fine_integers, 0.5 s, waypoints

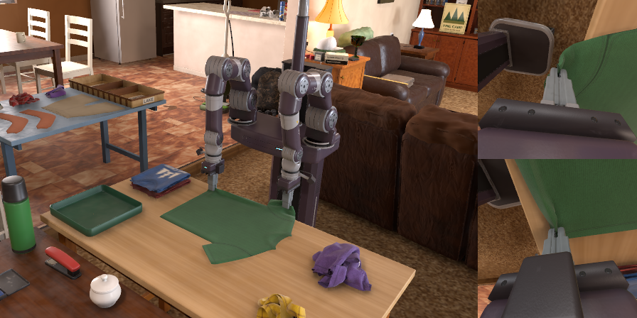R 317 -146 827, 0 0 -100, 100 -1 0, 4. L 243 170 827, 0 0 -100, 100 -2 0, 3. Base. Camera 1662 901 1711, -76 -52 -40, -58 81 5
31728,-14578,82671,-22288,-22117,30,374,24346,17033,82661,22410,21955,-30,321,0,0,0

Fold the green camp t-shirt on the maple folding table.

32132,-14602,83593,-21983,-21792,752,43,25852,16953,86612,22764,22322,-738,133,3,-14,-1
